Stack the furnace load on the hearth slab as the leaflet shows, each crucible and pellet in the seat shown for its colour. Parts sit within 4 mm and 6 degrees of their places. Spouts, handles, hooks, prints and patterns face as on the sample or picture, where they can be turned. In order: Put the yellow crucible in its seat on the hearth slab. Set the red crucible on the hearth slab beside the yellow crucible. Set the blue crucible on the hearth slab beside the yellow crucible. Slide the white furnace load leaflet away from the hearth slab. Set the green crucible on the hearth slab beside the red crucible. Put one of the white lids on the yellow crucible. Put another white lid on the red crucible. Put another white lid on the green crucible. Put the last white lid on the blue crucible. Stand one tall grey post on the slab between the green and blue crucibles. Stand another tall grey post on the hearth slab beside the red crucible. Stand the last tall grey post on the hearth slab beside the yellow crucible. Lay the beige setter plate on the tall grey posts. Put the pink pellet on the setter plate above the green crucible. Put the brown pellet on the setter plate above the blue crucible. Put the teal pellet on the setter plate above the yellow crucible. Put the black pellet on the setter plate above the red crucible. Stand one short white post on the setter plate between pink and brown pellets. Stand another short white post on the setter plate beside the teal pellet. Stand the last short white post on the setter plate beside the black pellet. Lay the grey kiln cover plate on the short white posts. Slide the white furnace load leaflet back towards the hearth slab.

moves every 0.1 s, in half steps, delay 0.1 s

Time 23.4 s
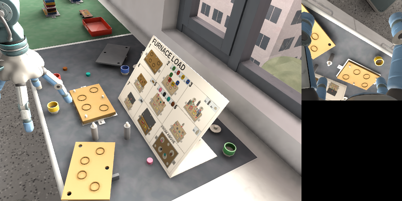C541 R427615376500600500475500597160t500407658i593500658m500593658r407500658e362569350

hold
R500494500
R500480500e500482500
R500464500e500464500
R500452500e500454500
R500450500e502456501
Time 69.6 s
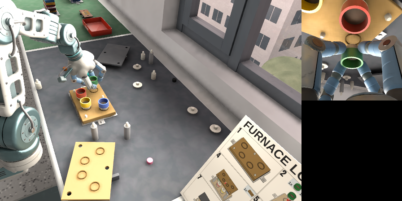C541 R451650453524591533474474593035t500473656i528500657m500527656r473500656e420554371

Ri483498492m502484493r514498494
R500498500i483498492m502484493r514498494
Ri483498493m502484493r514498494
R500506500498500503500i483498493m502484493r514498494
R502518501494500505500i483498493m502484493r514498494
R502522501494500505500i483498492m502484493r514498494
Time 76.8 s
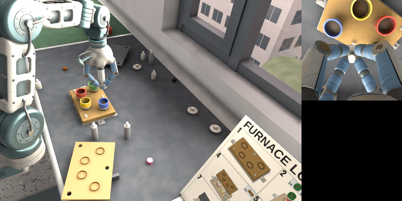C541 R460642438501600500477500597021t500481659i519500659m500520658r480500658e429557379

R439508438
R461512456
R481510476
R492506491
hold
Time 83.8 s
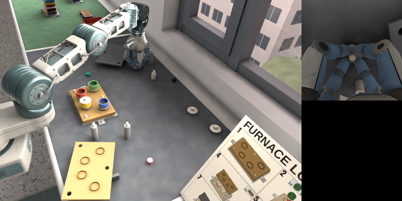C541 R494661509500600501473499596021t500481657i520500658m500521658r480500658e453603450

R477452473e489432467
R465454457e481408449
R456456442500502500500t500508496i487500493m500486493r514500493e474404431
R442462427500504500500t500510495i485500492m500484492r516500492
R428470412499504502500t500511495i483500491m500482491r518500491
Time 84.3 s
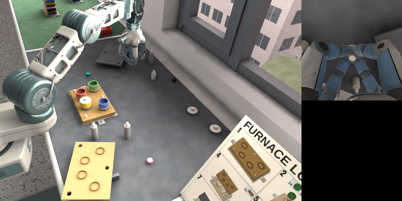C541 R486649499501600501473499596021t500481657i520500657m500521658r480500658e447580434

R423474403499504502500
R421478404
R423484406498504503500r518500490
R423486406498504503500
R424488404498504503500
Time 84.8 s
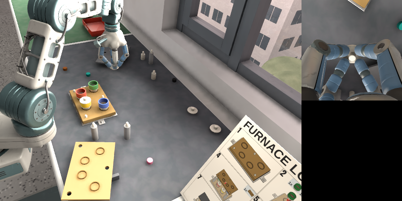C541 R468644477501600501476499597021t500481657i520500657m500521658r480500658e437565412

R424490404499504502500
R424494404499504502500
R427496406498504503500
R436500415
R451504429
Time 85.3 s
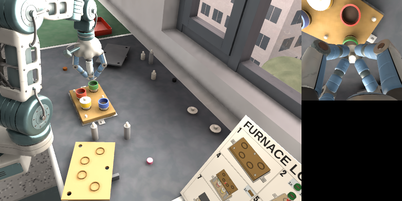C541 R447642449501600501480499598021t500481657i520500657m500521658r480500658e425554381

R472510450
R490512470
R500508487t500509496i486500493m500486493r514500493
Rt500507497i488500494m500487494r512500494
hold
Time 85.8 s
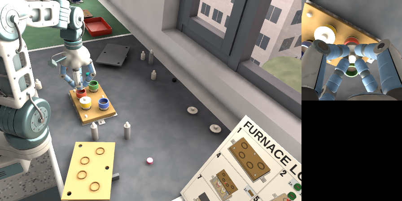C541 R441644439500600501480499598021t500481657i520500657m500521658r480500658e423553374

hold
R500510500498502499500
R500520500
R500522500500500500500
R500518500
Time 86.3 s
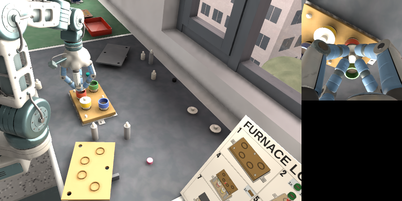C541 R441646439500600500481500598021t500481657i520500657m500521658r480500658e423554375

R500514500
R500510500
hold
hold
hold
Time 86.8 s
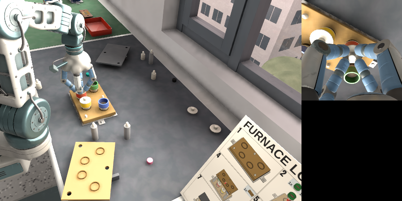C541 R441649439500600500481500598021t500481657i520500657m500521658r480500658e424554376

Rt500506497i490500495m500489495r511500495
R500502500t500501499i496500497m500495497r504500497
Rt500495500i503500499m500502499r496500499
Rt500492501i506500500m500505500r493500500
Ri507500501m500506501r493500501
Ri504500501
Rt500499500m500504501
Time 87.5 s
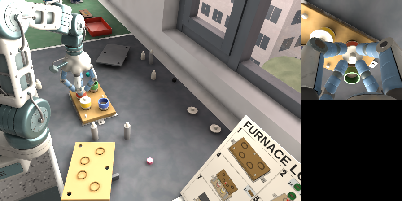C541 R441649439500600500481500598032t500474658i526500657m500525657r474500657e424554376

hold
R503488500
R508466499
R537460497501504498500m500499500
R581470495501508498500
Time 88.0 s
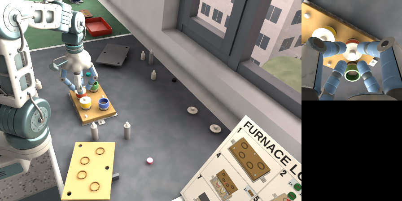C541 R443645439500600500481500598036t500473658i526500657m500528658r473500658e423554375

R614484495501514498500
R628494492502518497500
R629498491504522495500
R630500489503524492500e548518523
R632500490503526492500
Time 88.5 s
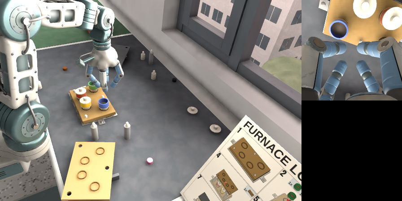C541 R470641438502600502494498600034t500473658i526500657m500527658r473500658e430555380

R630500489505528494500
R630500492505528494500
R631502495504528491500
R630502492504528491500
R630502492503528492500
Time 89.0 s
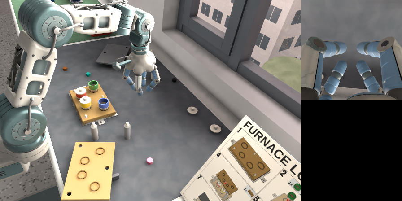C541 R508641435508600504521494598034t500473658i526500657m500527658r473500658e450564389

R631502495505526494500
R631504495505524494500
R625508493503520492500
R614512495502516494500
R590518499501510496500
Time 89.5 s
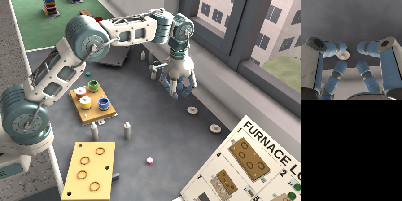C541 R542642432513599505541490591034t500473658i526500657m500527658r473500658e471581399

R562522501501506496500
R534518501
R514508501
hold
hold
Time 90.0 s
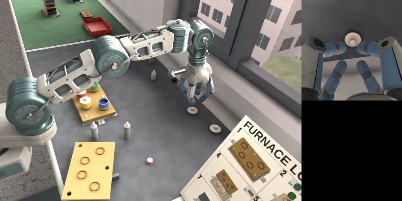C541 R554646431515599505544489589034t500473658i526500657m500527658r473500658e477592403

hold
R502520504t500505500i495500500m500494500r505500500
R504540505
R503554502t500505500i495500500m500494500r506500500
R502554501t500502499i498500499m500497499r503500499
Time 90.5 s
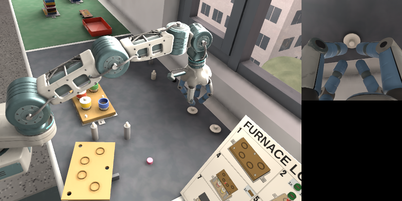C541 R554652432515599505544489589026t500478658i523500657m500522658r477500658e478592403

R499546502t500505498i492500497m500492497r508500497e504514491
R500532500t500503499i496500498m500496498r504500498e504514491
R501516498t500506498i491500496m500491496r509500496e502508494
R500504500t500508496i488500494m500487493r513500493e501502498
Rt500508496i488500494e500498500
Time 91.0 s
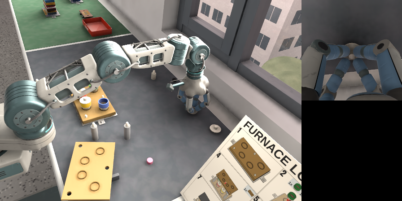C541 R555661432515599505544489589014t500483656i516500655m500516655r484500655e478595401

Rt500496502i506500503m500505503r495500503
Rt500497502i503500502m500502502r497500502
R491502498t500498501m500501501r498500501
R480500493t500501500i499500500r501500500
R473498490t500497502i505500503m500507503r494500503
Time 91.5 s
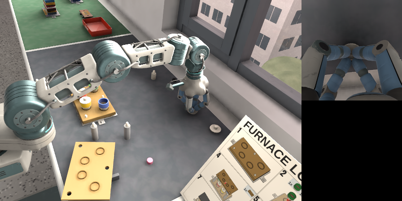C541 R554661432515599505544489589011t500484656i515500655m500513655r486500655e478594401

R474498491m500508503r493500504
R484500495m500506502r495500502
Rm500502501r497500501
hold
R500500500t500497500i503500500m500502500r497500500
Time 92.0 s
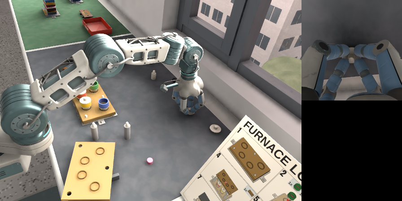C541 R549660431515599505544489589020t500481658i519500658m500520658r479500658e474588397

R492500497499500504500t500493500i507500500m500507500r492500500
R480500493498500509500t500493500r494500500
R484502495495500516500
R494506498492500524500m500502500
R500510503493500520500r501500500
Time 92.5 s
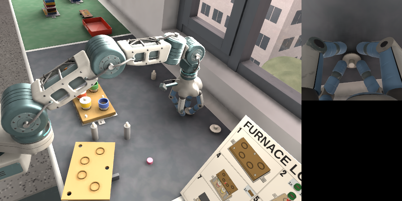C541 R546661429504600502545497589034t500474658i526500658m500526658r473500658e477592400

Rr501500500
R497504498
hold
hold
R494504498r499500500
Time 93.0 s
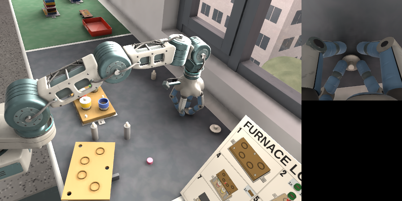C541 R546661430501600500545499589034t500473658i526500658m500526657r474500657e479595402

R485504494
R477504491
R474504491
R482500494
R491492498
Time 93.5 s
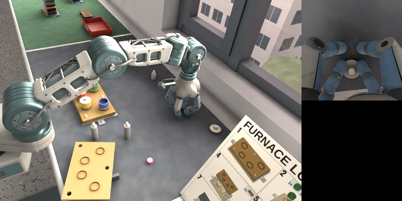C541 R542661428501600500545500589034t500473658i526500658m500526657r474500657e476590399

R506488502
R518492506
R527500507
R527504507
R516504505
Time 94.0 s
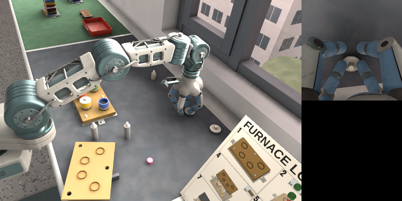C541 R545660429500600500545500589034t500473658i526500658m500526657r474500657e478593401

R506502502
R502500501500500500500
hold
hold
R509500502501500496500
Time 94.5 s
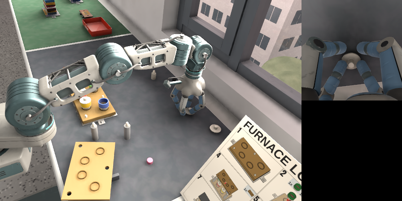C541 R547660430500600500545500589034t500473658i526500658m500527657r474500657e480597403

R516500505503500492500
R521502505503500492500
R521502505503500492500
hold
hold
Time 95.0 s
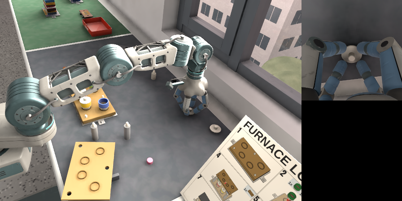C541 R551661431506600502545495589034t500473658i526500658m500527657r474500657e480598403

hold
R502500501t500505500i495500500m500495500r505500500
hold
R500500500t500501500i499500500m500499500r501500500
Rt500504498i493500497m500493497r506500497
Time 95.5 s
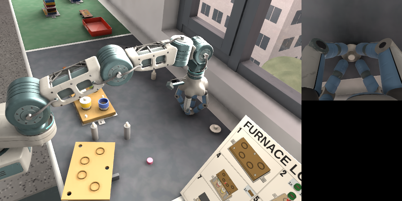C541 R551661431506600502545495589026t500477658i522500658m500523658r477500657e480599403

Rt500501500i499500500m500499500r501500500
R494500498
R487500498
R483498492
R483498492
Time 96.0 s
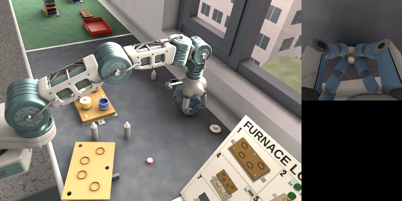C541 R550661431506600502545495589024t500478658i521500657m500522657r478500657e479596402

R484500495
R485500496e491488486
R496500499498500503500
R506500499497500508500
R508504503498500509500
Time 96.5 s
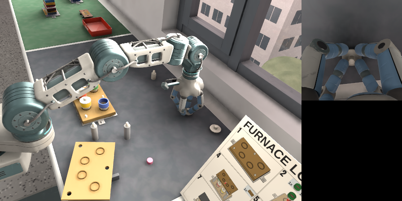C541 R547661430504600501545497589025t500478658i521500657m500522657r478500657e478594401

R503506502497500508500
R501504498
R499502502499500502500
hold
hold
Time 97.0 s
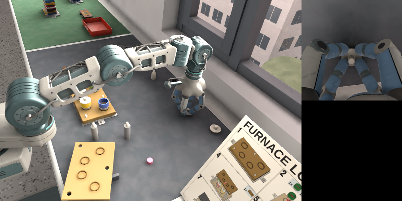C541 R547661430500600500545500589024t500478658i521500657m500521657r478500657e480599403

hold
R504500501
R508498503
R512498504
R508500503
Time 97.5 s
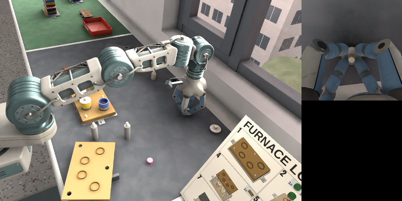C541 R549661430500600500545500589024t500478658i521500657m500522657r478500657e481603405

R503502502
R502504501
hold
hold
hold
R498502499t500505500i495500500m500495500r509500500
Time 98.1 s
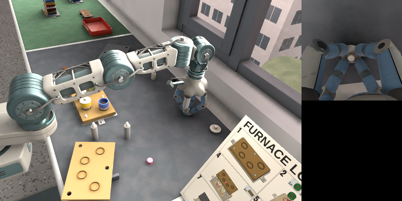C541 R549661431500600500545500589024t500478658i521500658m500522657r479500657e481605407

R497498498e495480504
R492480497t500506500i495500500m500498500r504500500e490468503
R486456499t500503499i497500499m500495498r502500499e488456499
R468434503500498500500t500508496i489500495m500488494r509500495e470420493
R446422510500496500500t500504500i496500500m500496500r503500500e452392491
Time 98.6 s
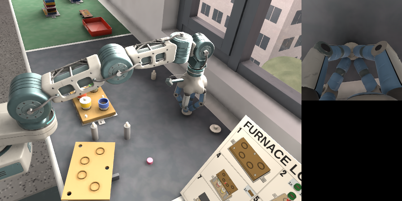C541 R548657430500600500545500589016t500484658i517500658m500519658r485500657e480598407

R416432522500494500500i497500501m500497501e429382492
R396450530500492500500e416390493
R385472531500490503500t500503498i495500498m500496498r504500498e412408492
R381484529500490503500t500501499i499500500m500498500r501500500e413426490
R379494530500490503500e414440488
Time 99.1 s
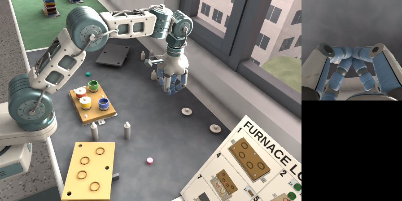C541 R526642436501600500540499592007t500488658i512500658m500513657r488500657e461570405

R377498528499490502500e418450486
R378500527499488502500m500499500
R379500525498488503500t500501500
R380500528499490504500
R379502530500490503500
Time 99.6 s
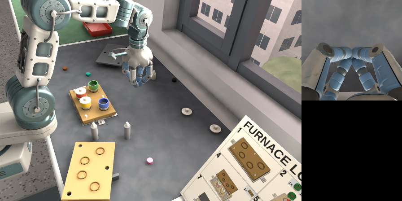C541 R491641444501600500529500596007t500487658i512500658m500513658r488500657e434556400

R379502530500490503500
R381502529499490502500
R391504526499492502500
R405504521
R428506516500498503500
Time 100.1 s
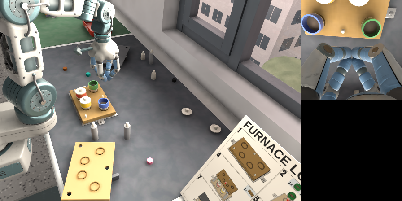C541 R463642451501600500522499598007t500487658i512500658m500513658r488500657e421553396

R452510511
R475508507499498502500
hold
hold
hold
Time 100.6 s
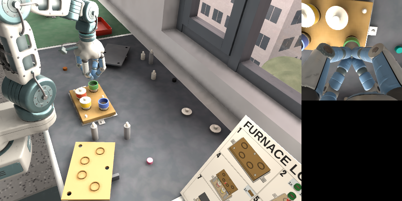C541 R451643454501600500521500598007t500487658i512500658m500513658r488500657e417553395

hold
R521492495t500496500i504500500m500504500r495500500
R547486487500502500500t500484500i516500500m500516500r484500500
R578486478499504502500t500481500i520500500m500519500r480500500
R602490473500506500500
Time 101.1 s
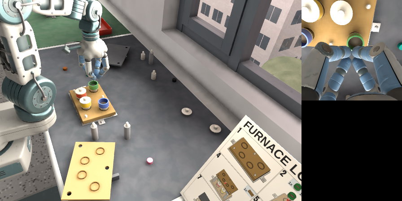C541 R456642453500600500521500598016t500482658i517500658m500517658r483500657e419553395

R617496470500508500500
R623498469500510500500r497500500
R624500467500512500500
R623500469501512498500
R623500469501512498500
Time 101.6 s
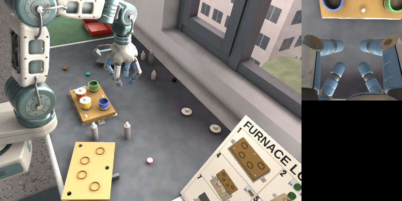C541 R486640445499600500529501596046t500468658i533500658m500532658r468500657e434555400

R623500469500512497500
R623502469500512497500
R623504469500512497500
R623510469501512498500
R620516472501510498500
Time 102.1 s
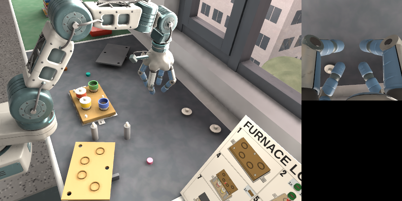C541 R522641435499600500540501592046t500468658i533500658m500532658r468500657e461570404

R608526475500508497500
R590534479500506497500
R557540490
R531538495501502498500
R512522501
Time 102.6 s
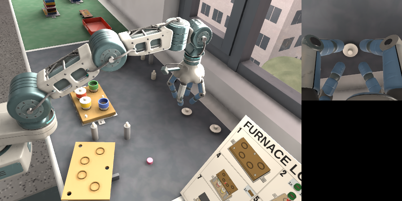C541 R544649429499600500545501589046t500468658i533500658m500532658r468500657e477591406

hold
hold
hold
hold
R509514502t500506500i494500500m500494500r505500500
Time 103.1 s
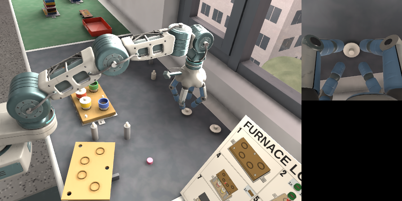C541 R545651429500600500545500589046t500468658i533500658m500532658r468500657e477591406

R516528505
R516542505r505500500e512542514
R509544504t500504499i494500498m500494498r505500499
R505536504t500501500i499500500m500499500r501500500
R506526499
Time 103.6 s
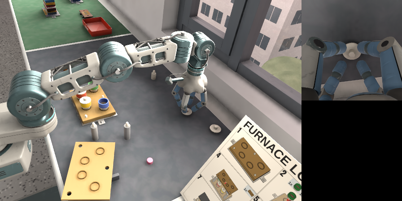C541 R548659430499600500545500589032t500475657i526500657m500525657r474500657e480599408

R503514500t500499500
Rt500499500m500501500
hold
hold
Rt500506500i493500500m500494500r506500500
Rt500512500i487500500m500488500r512500500
